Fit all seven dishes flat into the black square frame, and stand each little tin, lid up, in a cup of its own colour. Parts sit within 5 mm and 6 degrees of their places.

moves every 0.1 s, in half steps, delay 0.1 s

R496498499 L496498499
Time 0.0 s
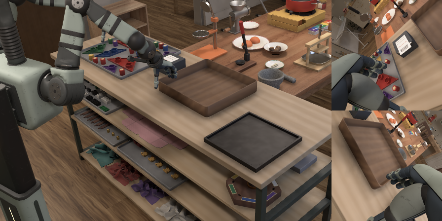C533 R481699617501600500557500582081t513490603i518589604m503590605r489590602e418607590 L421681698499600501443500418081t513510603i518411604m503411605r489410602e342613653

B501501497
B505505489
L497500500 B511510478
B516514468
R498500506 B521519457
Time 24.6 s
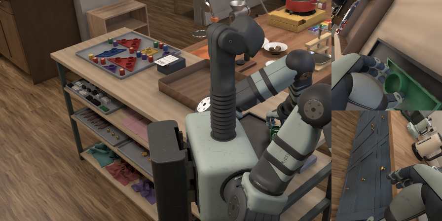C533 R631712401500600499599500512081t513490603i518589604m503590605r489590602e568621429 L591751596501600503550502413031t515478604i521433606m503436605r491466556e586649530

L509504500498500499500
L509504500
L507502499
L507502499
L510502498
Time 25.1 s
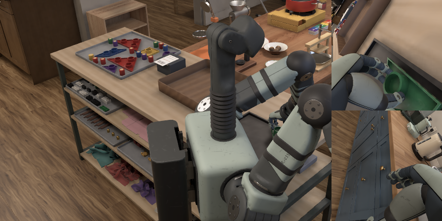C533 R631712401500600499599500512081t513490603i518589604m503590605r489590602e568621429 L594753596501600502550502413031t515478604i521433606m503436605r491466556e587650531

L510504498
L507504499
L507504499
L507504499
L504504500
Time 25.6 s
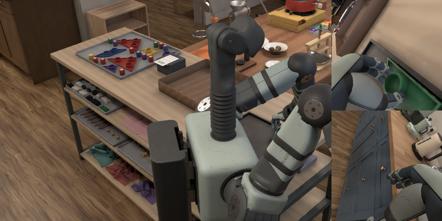C533 R631712401500600499599500512081t513490603i518589604m503590605r489590602e568621429 L597754596501600503550502413031t515478604i521433606m503436605r491466556e588652531

L501504498
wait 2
Lt501478492i498514498
Lt500489497i499507499m500505498
Lt500501500i500501500m500501500
L498496499i500499500m500499500
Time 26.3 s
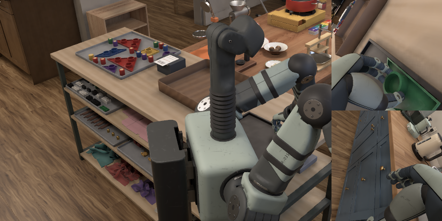C533 R631712401500600499599500512081t513490603i518589604m503590605r489590602e568621429 L597755596501600503550502413033t515479604i521432606m502435605r491466556e588652531

Lt500501500
L500494500i500499500m500499500
L498492499t500501500i500499500m500499500
L498482499t500506500i500495500m500495500
L497468501t499511500i499493500m501492500
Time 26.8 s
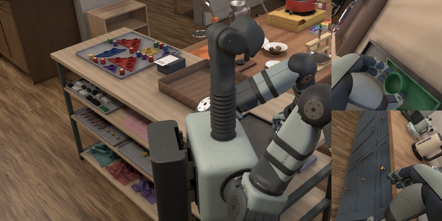C533 R631712401500600499599500512081t513490603i518589604m503590605r489590602e568621429 L597754595501600502550502413037t515480604i521430606m502433605r491466556e587650531

L496446503500502500500t498510500i499496500m502494500
L499430506500506500500i499500499m503498500
L503432517498518499500t498503500i499503499m502502500
L504444529498530499500i500503500m501503500
L506458538500534500500i500503500e488484501
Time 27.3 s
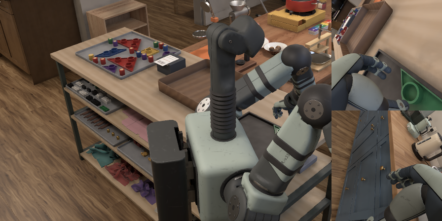C533 R630712400500600499599500512081t513490603i518589604m503590605r489590602e568621429 L598737599502600502538501407051t513491605i520427605m505428605r491466556e580640528

L506476538500534500500e496494509
L507488537500536500500e497496521
L505492536500536500500
L505496536500534500500
L505496536500536500500
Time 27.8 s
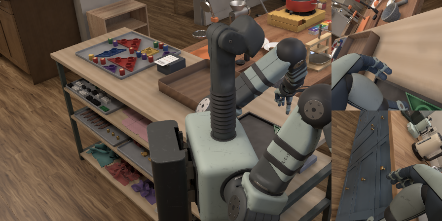C533 R631712401500600499599500512081t513490603i518589604m503590605r489590602e568621429 L600733608502600501509501400050t513492605i520429605m505429605r491466556e579639534

L504498538500536500500
L507498537500534500500
L507498537500534500500
L505498536500536500500
L505498536501536498500
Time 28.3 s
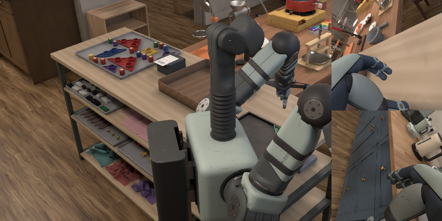C533 R631712401500600499599500512081t513490603i518589604m503590605r489590602e568621429 L602733619501600500472501404050t513492605i520429605m505429605r491466556e576638546

L506498534501536498500
L506498534500534500500
L505498536500536500500
L507498535498536499500
L507498537498534499500
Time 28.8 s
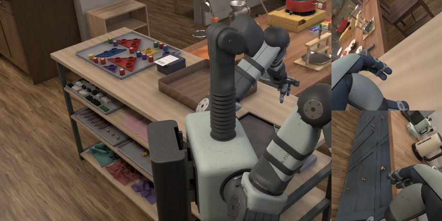C533 R631712401500600499599500512081t513490603i518589604m503590605r489590602e568621429 L604733628501600500444501417050t513492605i520429605m505429605r491466556e571639560

L505500536500534500500
L506502534500536500500
L506500534501536498500
L506500534501534498500
L506500534500534500500
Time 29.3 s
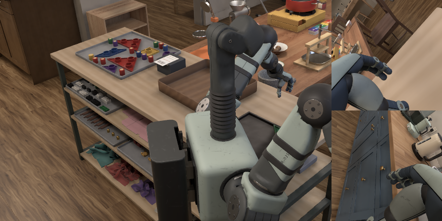C533 R631712401500600499599500512081t513490603i518589604m503590605r489590602e568621429 L606733639500600500418500442050t513492605i520429605m505429605r491466556e565645575

L506502534500536500500
L506502534501536498500
L504502533501534498500
L503500530500530500500
L504500524500524500500
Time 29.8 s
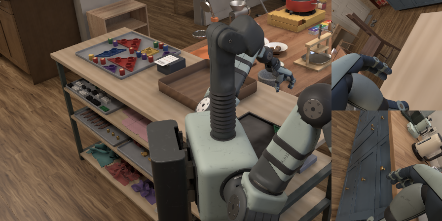C533 R630712401500600499599500512081t513490603i518589604m503590605r489590602e568621429 L608734649500600499404499472050t513492605i520429605m505429605r491466556e558658589

L503500517501520498500
L501500512501514498500
L499498506
L497498501500502500500
hold
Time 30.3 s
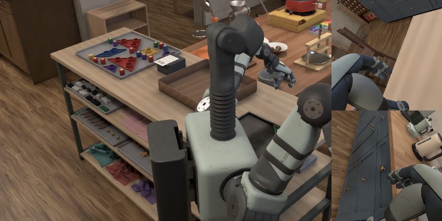C533 R631712401500600499599500512081t513490603i518589604m503590605r489590602e569621429 L609735652500600500402500482050t513492605i520429605m505429605r491466556e554666595

hold
hold
hold
L498496495
hold
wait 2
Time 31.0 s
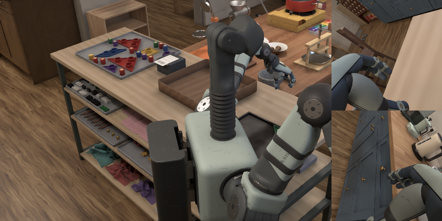C533 R631712401500600499599500512081t513490603i518589604m503590605r489590602e569621429 L609735652500600499402500483050t513492605i520429605m505429605r491466556e554665595

B499501500
B497504500
B495509500
B492514500
B488519500
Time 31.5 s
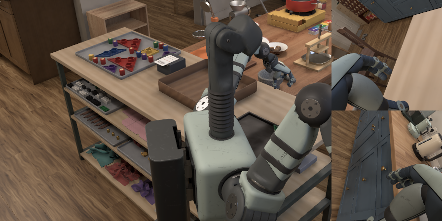C533 R628712404500600499599500512081t513490603i518589604m503590605r489590602e566620432 L607735654500600500402499483050t513492605i520429605m505429605r491466556e551665598

B485524500
L496498500 B483528500
B480532500
B478535500
B475539500
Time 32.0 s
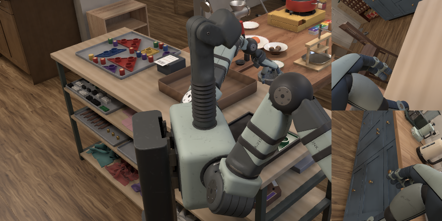C533 R615712421500600499599500512081t513490603i518589604m503590605r489590602e554620447 L593735671500600500402500482050t513492605i520429605m505429605r491466556e539665612

B473544499
B471547499
B469549500
B467553500
B466555500
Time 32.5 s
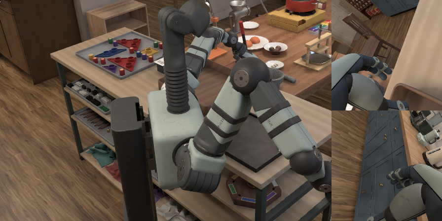C533 R597712443500600499599500512081t513490603i518589604m503590605r489590602e535621471 L576735693500600499402500483050t513492605i520429605m505429605r491466556e520665637

B464557500
B464558500
B462561500
B462561499
B461562499
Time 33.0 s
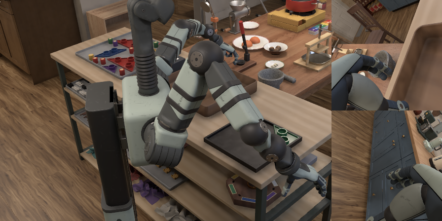C533 R570712475500600499599500512081t513490603i518589604m503590605r489590602e511621500 L550735726500600499401500483050t513492605i520429605m505429605r491466556e496665666

B461563500
B460564500
B461562500
B462560500
B463560500
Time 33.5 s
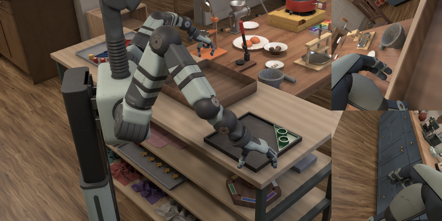C533 R545712507500600499599500512081t513490603i518589604m503590605r489590602e485621532 L524735757500600499401500483050t513492605i520429605m505429605r491466556e471665698

B464558499
B465556499
B466554500
B468551500
B470549500
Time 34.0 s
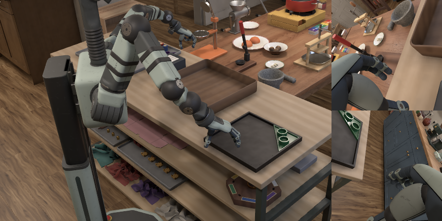C533 R524712532500600499599500512081t513490603i518589604m503590605r489590602e463621559 L504735782500600499401500483050t513492605i520429605m505429605r491466556e449665725

B471546500
B474542500
B476539500
B478535499
B481531500
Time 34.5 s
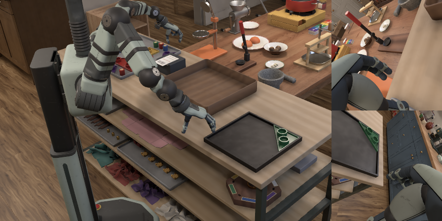C533 R507712554500600499599500512081t513490603i518589604m503590605r489590602e446621580 L487735805500600499401500483050t513492605i520429605m505429605r491466556e433665746

B484526500
B486521500
B489517500
B493513500
B495508500
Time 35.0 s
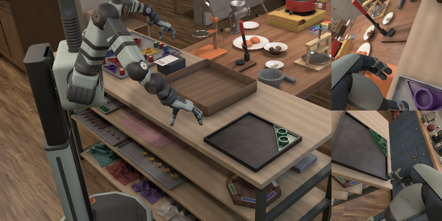C533 R499712563500600499599500512081t513490603i518589604m503590605r489590602e438621590 L480735814500600499401500483050t513492605i520429605m505429605r491466556e425665756

hold
hold
hold
hold
hold
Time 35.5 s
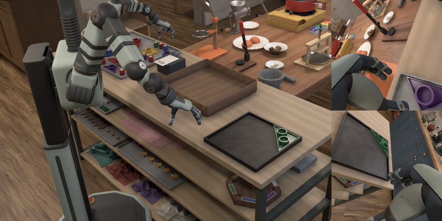C533 R499712563500600499599500512081t513490603i518589604m503590605r489590602e438621591 L480735813500600500401500483050t513492605i520429605m505429605r491466556e424665757

hold
L495516496
L495532491
L496542489
L494546490
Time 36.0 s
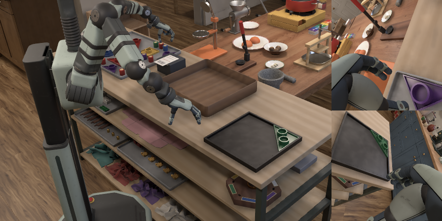C533 R499712563500600499599500512081t513490603i518589604m503590605r489590602e437621591 L479741813500600499401500483050t513492605i520429605m505429605r491466556e425667757

L492542489
L494528490
L495512491500498500500
hold
hold
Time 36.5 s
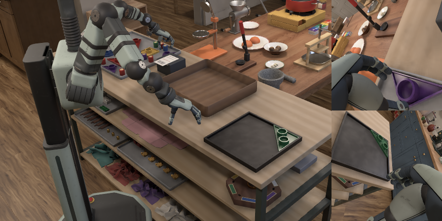C533 R499712563500600499599500512081t513490603i518589604m503590605r489590602e437621591 L478748811500600499402499482050t513492605i520429605m505429605r491466556e426669757

L498498499
L498498499
L496502498
L500516496501502498500
L502532496
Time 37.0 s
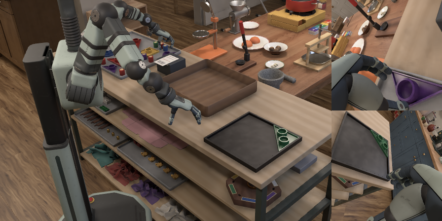C533 R499712563500600499599500512081t513490603i518589604m503590605r489590602e437621591 L478750811500600499401500483050t513492605i520429605m505429605r491466556e426671757

L501536498502502501500
L499528497
L499514497
hold
L497498496
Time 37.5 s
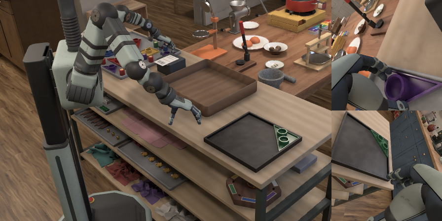C533 R499712563500600499599500512081t513490603i518589604m503590605r489590602e437621591 L479757811500600500401500484050t513492605i520429605m505429605r491466556e427676758

hold
Lt500499500i500502500m500502500
Lt500495500i500505500m500505500
Li500505500
Li500505500m500505500
Lt500496500i500505500m500505500
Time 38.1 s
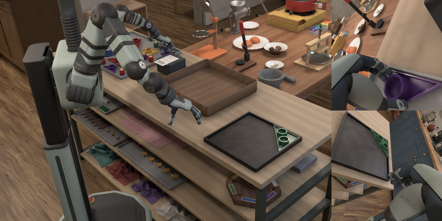C533 R499712563500600499599500512081t513490603i518589604m503590605r489590602e437621591 L479757811500600500401500484042t513488605i520434605m505434605r491466556e427676758

Lt500496500i500505500m500505500
Lt500496500i500505500m500505500
Lt500501500i500499500m500505500
Lt500497500i500501500m500501500
Lt501489498i499504499m500503499r500500498
Lt501482497i499508499m500505498
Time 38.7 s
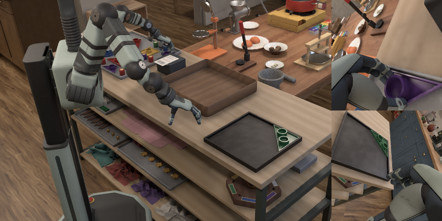C533 R499712563500600499599500512081t513490603i518589604m503590605r489590602e437621591 L479757811500600500401500484035t513486605i520438605m505439605r491466555e427676758

Lt501487497i499506499m500505498r500500497
Lt501487498i499507499m500506498
Li499508499r500500498e489494504
Lr500500498e478488509
Lt501486497m500507498r500500498e475488510
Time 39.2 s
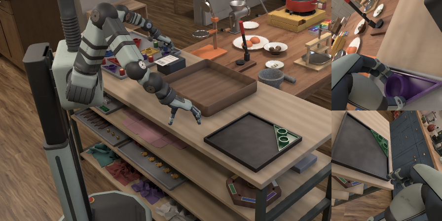C533 R499712563500600499599500512081t513490603i518589604m503590605r489590602e437621591 L479757811500600500401500484033t513484605i520438605m505439605r491466552e424674759

Lr500500498e476490508
Lt501485497r500500498e475494510
L500494496i499508498r500499498e474492508
L500482496r500499498
L500470496t501484497m500507498r500499498
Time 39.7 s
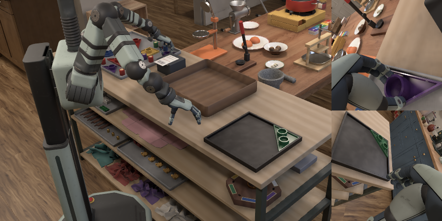C533 R499712563500600499599500512081t513490603i518589604m503590605r489590602e437621591 L479756811500600500401500484033t512484604i520438605m505439605r491465549e418671761

L500454496
L498438495i499509499r500499499
L499426493t502483496i499509498m500508498
L502426483498500499500
L510430460
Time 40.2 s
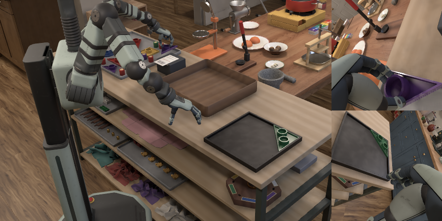C533 R499712563500600499599500512081t513490603i518589604m503590605r489590602e437621591 L479739810500600500401500484033t513484604i520438605m505440605r491464547e416659758

L520442436500502500500t501482496
L526466413
L528488396
L528496391
L527496389
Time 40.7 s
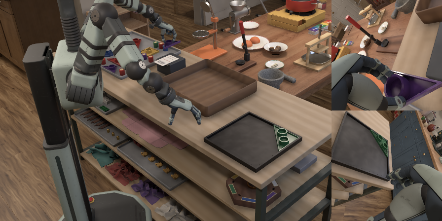C533 R499712563500600499599500512081t513490603i518589604m503590605r489590602e437621591 L486732786500600500401500484032t513484604i520438605m505440605r491464547e420642746

L522496391
L521496388
L519496391
L518496389500502500500
L516496388
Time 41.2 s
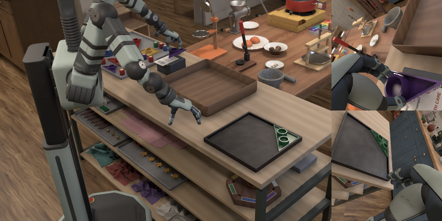C533 R499712563500600499599500512081t513490603i518589604m503590605r489590602e437621591 L491731760500600500401500484032t513484604i520438605m505440605r491464547e425632731

L515496390
L513498391e518482444
L509498389
L507498388
L505498389
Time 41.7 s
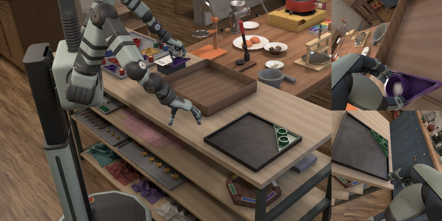C533 R499712563500600499599500512081t513490603i518589604m503590605r489590602e437621592 L495731730500600500401500484032t513484604i520438605m505440605r491464547e430627714

L503500388
L502502390
L500502389
L498502393500502500500
L495504391e505504425
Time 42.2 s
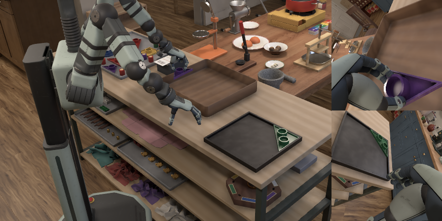C533 R499712563500600499599500512081t513490603i518589604m503590605r489590602e437621592 L496732699500600500401500485032t513484604i520438605m505440605r491464547e433625691

L492506392e506506450
L492508392e511510472
L492508396e518516482
L491508409e520518485
L490506424e523520489
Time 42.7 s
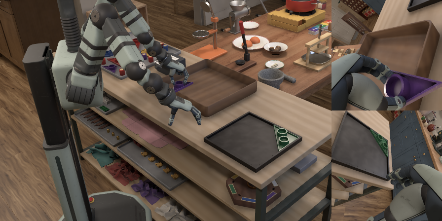C533 R499712562500600499599500512081t513490603i518589604m503590605r489590602e437621591 L495735670500600500401500486032t513484604i520438605m505440605r491464547e436628682

R497498501 L492506443e522518495
L493506463e519516498
L494502484e511510501
L497500496498500499500
hold
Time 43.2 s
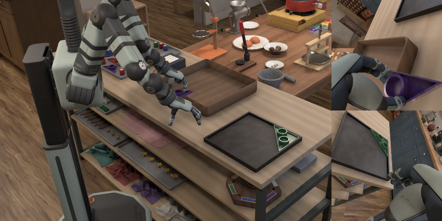C533 R499712562500600499599500512081t513490603i518589604m503590605r489590602e437621591 L493736658500600500401500486032t513484604i520438605m505440605r491464547e439631681

hold
hold
hold
L497498505
hold
hold
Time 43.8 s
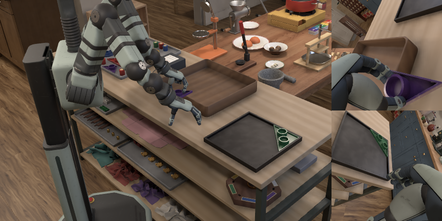C533 R499712562500600499599500512081t513490603i518589604m503590605r489590602e437621591 L493736659500600500401500486032t513484604i520438605m505440605r491464547e439631682

hold
B501498500
B504493500
B509485500
L501500498 B514478500
B518471500
